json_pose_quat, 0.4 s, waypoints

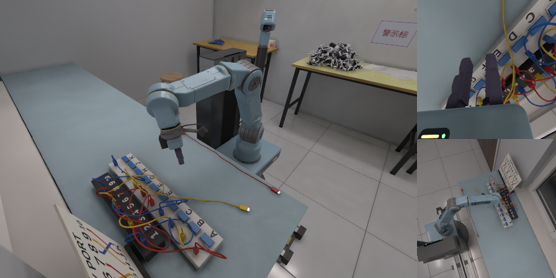R 110 -520 133, 29 1 -96, 79 -56 24, 19. Base. Camera 478 -782 555, -55 58 -60, 72 70 2
{"arm": {"position": [0.110, -0.520, 0.133], "rotation": [0.066, 0.874, 0.462, 0.131], "gripper": 0.019}, "base": [0.000, 0.000, 0.000]}

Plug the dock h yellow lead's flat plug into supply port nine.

{"arm": {"position": [0.189, -0.496, 0.100], "rotation": [-0.014, 0.898, 0.334, 0.288]}}
